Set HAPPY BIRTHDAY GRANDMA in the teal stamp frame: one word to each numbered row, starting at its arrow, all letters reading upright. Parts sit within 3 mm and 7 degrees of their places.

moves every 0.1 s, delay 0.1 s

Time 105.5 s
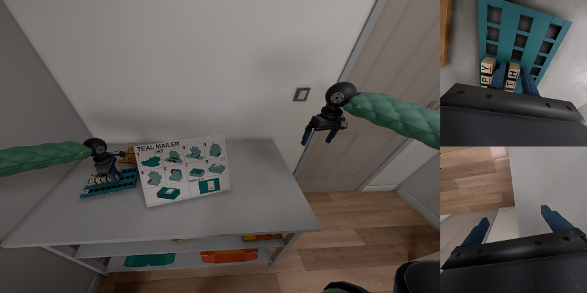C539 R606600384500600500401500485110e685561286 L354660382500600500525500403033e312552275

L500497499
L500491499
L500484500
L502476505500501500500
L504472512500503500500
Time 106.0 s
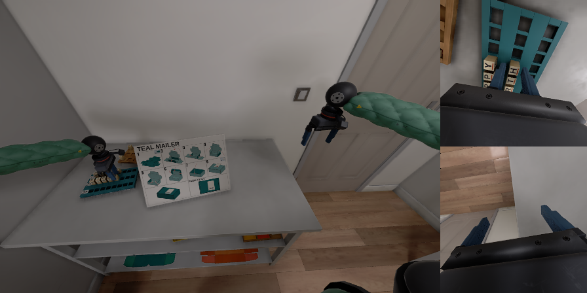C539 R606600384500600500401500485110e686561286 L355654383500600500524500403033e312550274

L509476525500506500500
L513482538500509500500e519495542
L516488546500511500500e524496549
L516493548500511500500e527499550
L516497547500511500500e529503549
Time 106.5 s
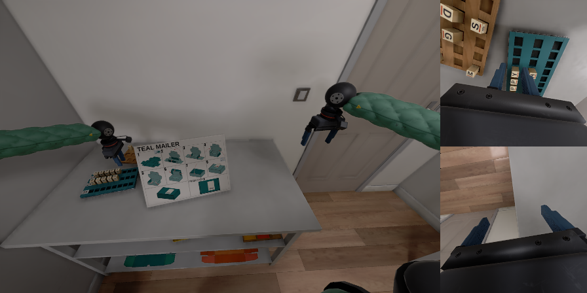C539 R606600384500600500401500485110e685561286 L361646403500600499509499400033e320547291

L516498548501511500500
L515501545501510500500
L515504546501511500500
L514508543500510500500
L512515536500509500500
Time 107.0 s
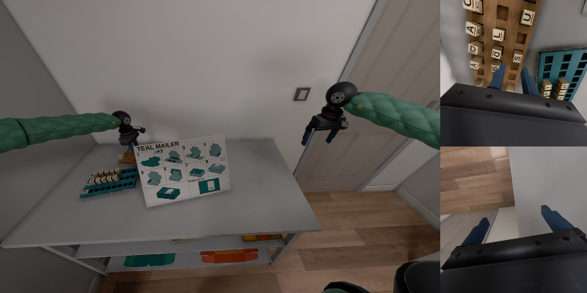C539 R606600383500600500401500485110e685561286 L370648428500600499489499401033e336551313

L507521521501505500500
L502525507
L498520500e512513512
L498514498
L499505499
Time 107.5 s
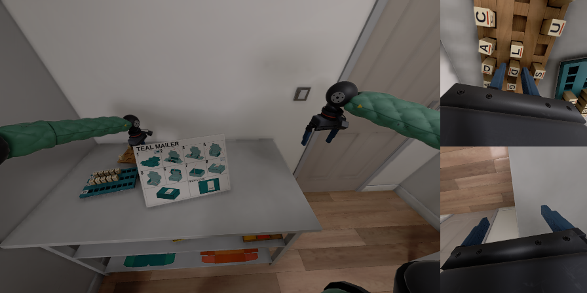C539 R606599383500600500401500485110e685561285 L371659434500600500484500401033e341557319

hold
hold
hold
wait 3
L499498498
hold
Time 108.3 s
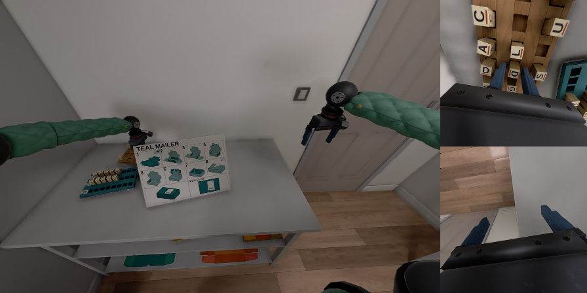C539 R606600383500600500401500485110e685561285 L371660434500600500484500401033e341557319

hold
L499498499
hold
L499498499500501500479
hold
L499499499500500500500
hold
L500495498
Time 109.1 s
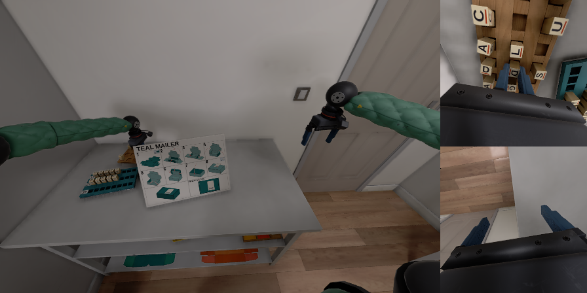C539 R606600383500600500401500485110e685561286 L371659434500600500484500401019e341557319

L500487498
L499480499500497500490
L499476499500492500500
L499478498500488500500
L499482496500484500500
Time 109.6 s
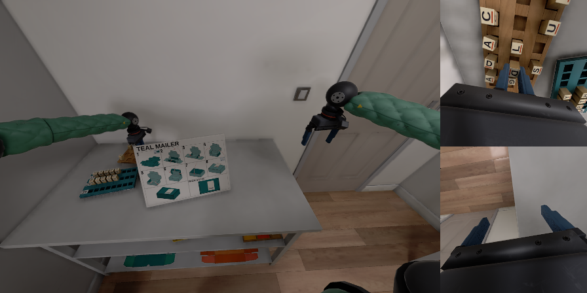C539 R606600383500600500401500485110e685561285 L371651434500600500491500400019e340553318

L498487494500482500500
L498490493500480500500
L498491492500481500500
L497492490500481500500
L497493489500481500500e499497498
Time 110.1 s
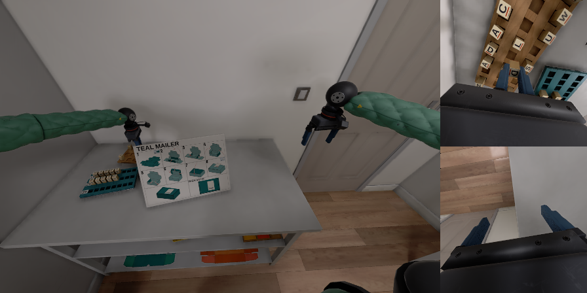C539 R606600383500600500401500485110e685561286 L371646431500600500525500403019e337549314

L497494488500481500500e500496500
L497494489500481500500
L497496488500481500500
L497494489501481500500
L497496488500481500500
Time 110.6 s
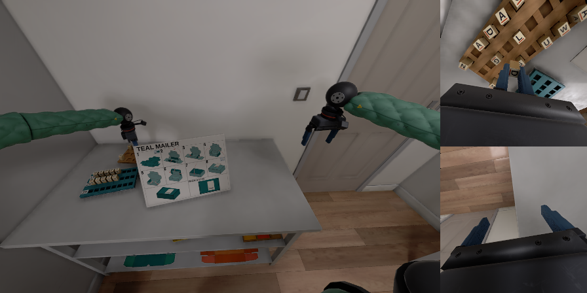C539 R606600383500600500401500485110e685561286 L369643425500600500558500419019e333546310

L497497488500481499500
L497497488500481499500
L497496488500481500500
L497497488500481500500e500497500
L497497488500480500500
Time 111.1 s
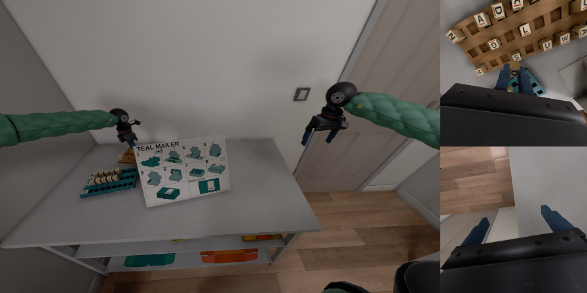C539 R606600383500600500401500485110e685561286 L368642420500600500583500444019e330545305

L497497488500481500500
L497498487500481500500
L497499488500481500500
L497499488500481500500
L497499488500481500500
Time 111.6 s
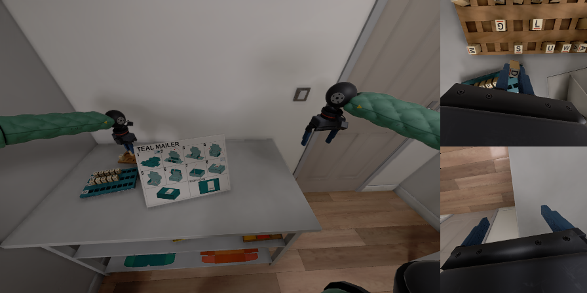C539 R606600383500600500401500485110e685561286 L367642414500600500597500477019e326543301

L496498488500481500500
L497498488500481500500
L497499488500481500500e499499498
L496499487500480500500e499498498
L497499487500480500500e499499498
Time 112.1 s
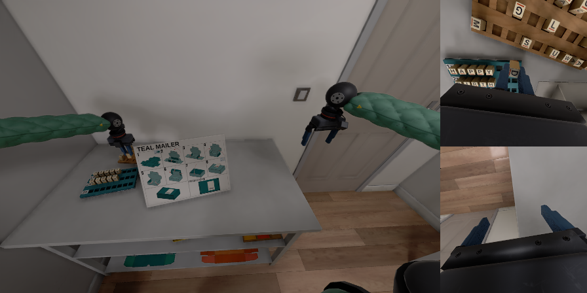C539 R606600383500600500401500485110e685561286 L366642408500600500599500513019e323542296

L497499488500481500500
L497499488500482500500
L497499488500481500500
L497499488500481500500
L497499488500481500500
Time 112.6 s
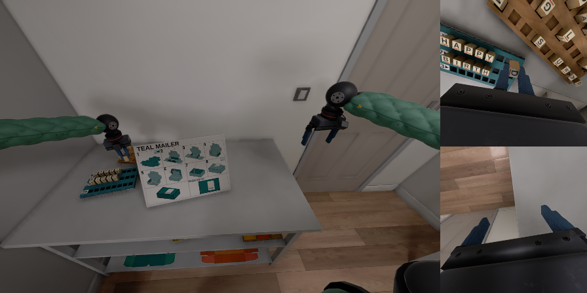C539 R606600383500600500401500485110e685561286 L365642402500600500588500548019e320541291

L497500488500481500500
L497500488500481499500e499499498
L497500488500481500500
L497500488500481500500
L497501488500480500500
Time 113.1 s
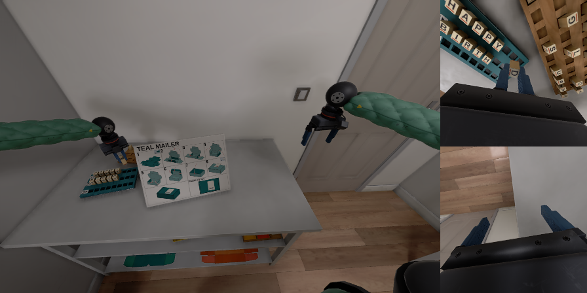C539 R606600383500600500401500485110e685561286 L363642396500600500566500575019e318541286

L497501488500481500500
L497501488500481500500
L497501488500481500500
L497502488500481500500
L497502488500480500500e499500498
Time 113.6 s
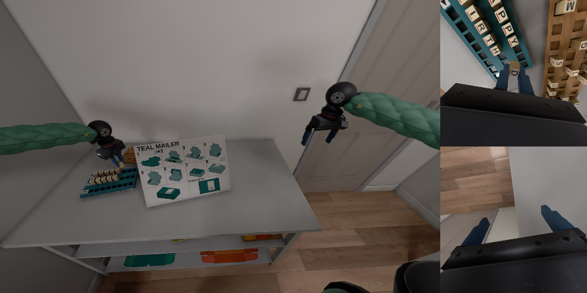C539 R606600383500600500401500485110e685561286 L362643390500600500535500594019e315542281

L497503489500480500500e499500498
L498503489500481500500e499501498
L498505489500481500500e499502498
L497505490500481500500
L498508492500481500500
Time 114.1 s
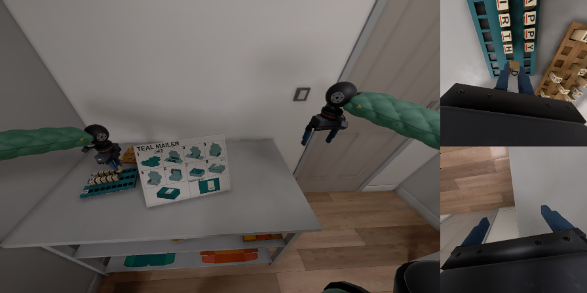C539 R606600384500600500401500485110e685561286 L361646385500600500499500600019e314541278

L499513494500482500500
L499515496500486500500
L499514498500493500500
L500510499501498500500
hold
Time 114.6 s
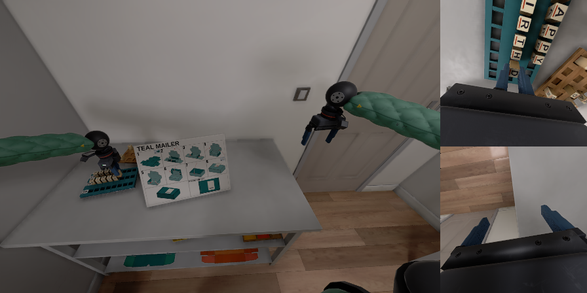C539 R606599384500600500401500485110e685561286 L361653383500600500476500597019e314544278

hold
hold
hold
hold
L500500500
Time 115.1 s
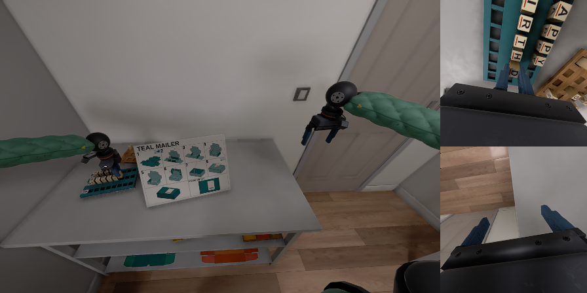C539 R606599384500600500401500485110e685561286 L361653383500600500476500597019e314545278

hold
L500499499
hold
hold
L500502499
L500505498
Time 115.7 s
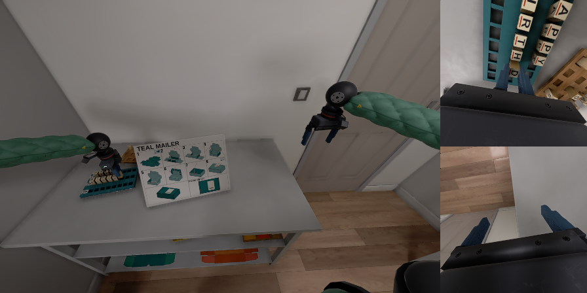C539 R606599384500600500401500485110e685561286 L361654383500600500476500597019e314545279

L500507498
L500507499
L500508499
L499507499e505501511
L499504499e505500511
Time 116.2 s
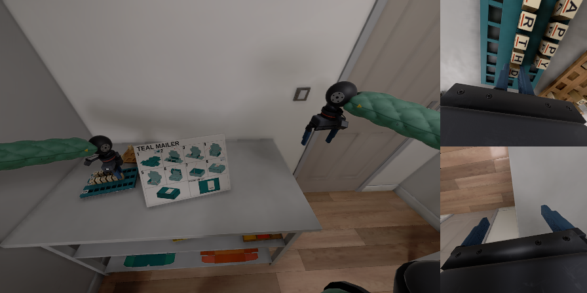C539 R606599384500600500401500485110e685561286 L361659383500600500476500597019e314546280

Le504501509
hold
hold
L499499499500500500514
hold
L500499499
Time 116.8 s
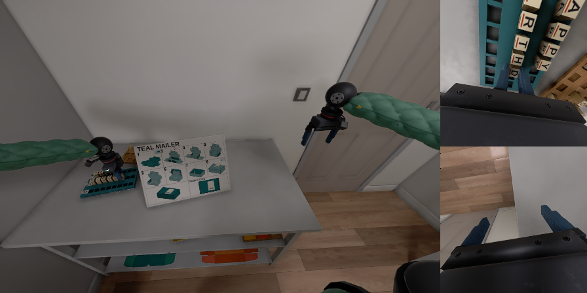C539 R606600384500600500401500485110e685561286 L361660383500600500476500597023e314546280

hold
L500497498
L500491498
L499483500
L499475509500501500500
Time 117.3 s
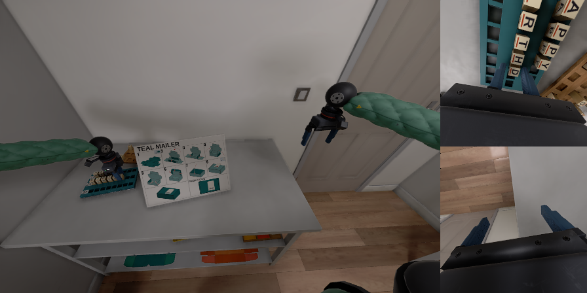C539 R606600384500600500401500485110e685561286 L361657383500600500476500597033e314545279

L500471519500503500500
L501474535500507500500
L502484547500509500500e522497542
L502491555500511500500e528499550
L502495556500511500500e531503551
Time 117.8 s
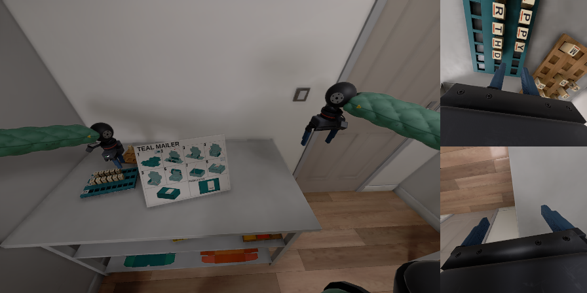C539 R606600384500600500401500485110e685562287 L361646401500600500486500599033e322542294

L501497554500510500500
L501498554501510500500
L501500554501510500500
L501502553501510500500
L501507551501510500500
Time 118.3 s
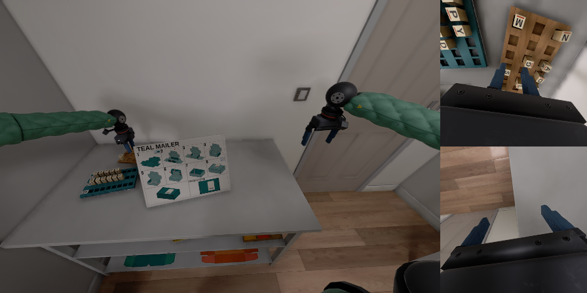C539 R606600383500600500401500485110e685561286 L362646430500600499506501600033e338548316

L500514545501509501500
L500522529501506501500
L499527514501503500500
L498524503501501500500
L498515499
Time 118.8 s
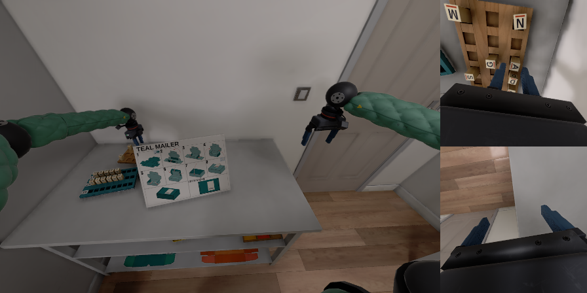C539 R605600383500600500401500485110e685561285 L362657447501600499517500599033e351558327

L499507498
hold
hold
hold
hold
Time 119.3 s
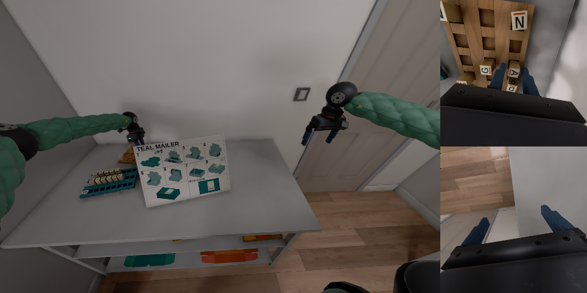C539 R606600383500600500401500485110e685561285 L362660447500600500517500599033e351560328

hold
hold
L498498498
hold
hold
hold
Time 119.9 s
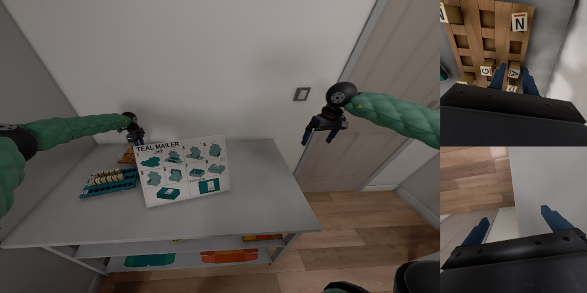C539 R606600383500600500401500485110e685561285 L362660447500600500517500599033e351559328

L500499499500500500479
hold
hold
hold
L499494498
L499487498e508497507
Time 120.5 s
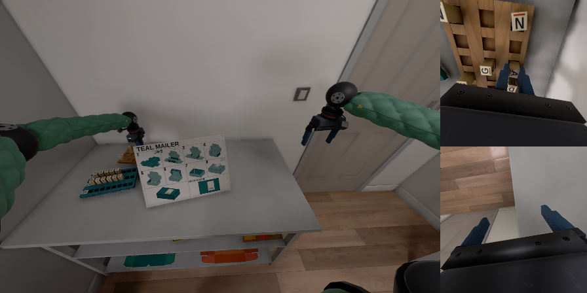C539 R606600383500600500401500485110e685561285 L362660447500600500517500599019e351559328

L499476497500499500490
L500465494500498500500
L501463482500495500500
L501470466500493500500
L502480452500491500500
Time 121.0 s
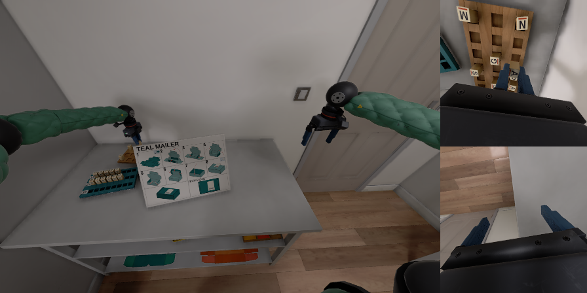C539 R606600383500600500401500485110e685561285 L362646442500600500512500599019e342547320

L502488445500490499500
L503495444499490499500
L503498442499490499500e475492468
L504500444499491500500e478492468
L504501443499491500500e478496466
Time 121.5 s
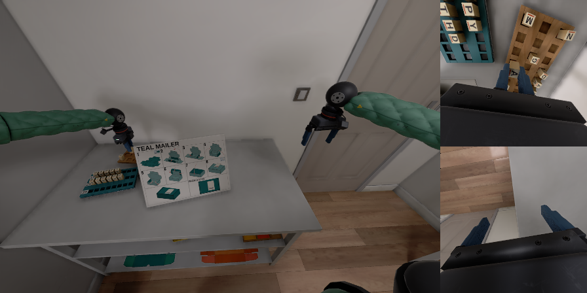C539 R606600383500600500401500485110e686561286 L365641414500600501494499600019e325540299

L504504443499490499500e480502468
L503509443500490499500e481505468
L502515454500492500500e487507477
L501523467499493500500e493509488
L501524482e500511502
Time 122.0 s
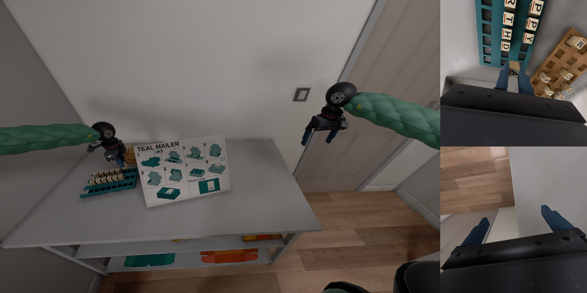C539 R606600384500600500401500485110e686561287 L367647388500600501478499598019e316542283

L501519493500498500500e503507507
L500511498e503505507
hold
hold
L500500498
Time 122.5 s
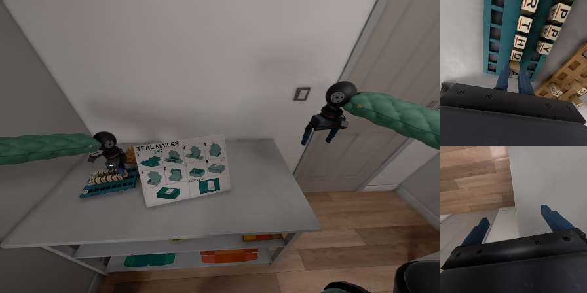C539 R606600383500600500401500485110e685561286 L367654385500600500475500597019e316543282

hold
hold
hold
L500499500
hold
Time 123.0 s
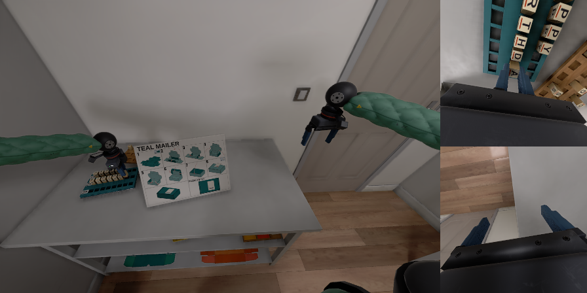C539 R606600384500600500401500485110e685561286 L367654385500600500475500597019e316543283

hold
hold
L500502499
L500506499
L500508498
L499508499
